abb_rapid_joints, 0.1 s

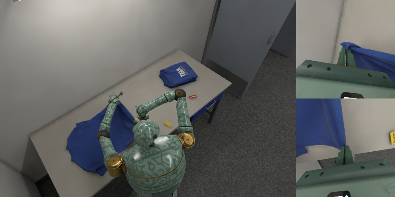R joints 128 20 -110 116 130 -77 92, 405 -30 982, 4 8 -100, 31 -95 -7, 2. L joints 78 10 -50 61 49 -75 -20, 774 97 977, 75 -11 -65, -66 -21 -72, 4. Torso joints 267. Base. Camera -406 185 2342, 60 -21 -77, -36 -93 -3
T_ROB_R: MoveAbsJ [128.2,19.7,-110.5,115.6,129.9,-77.4,92.1], vmax, fine, tool0;
T_ROB_R: g_MoveTo 2.4;
T_ROB_L: MoveAbsJ [78.2,9.6,-49.9,61.1,48.7,-75.3,-20.0], vmax, fine, tool0;
T_ROB_L: g_MoveTo 4.3;
Set_torso [266.5];
Set_base [0.0,0.0,0.0];

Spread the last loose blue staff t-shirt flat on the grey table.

T_ROB_R: MoveAbsJ [125.2,20.9,-112.5,116.2,125.7,-75.8,91.5], vmax, fine, tool0;
T_ROB_R: g_MoveTo 0.0;
T_ROB_L: MoveAbsJ [77.8,7.2,-50.6,55.8,47.8,-71.4,-22.0], vmax, fine, tool0;
T_ROB_L: g_MoveTo 0.0;
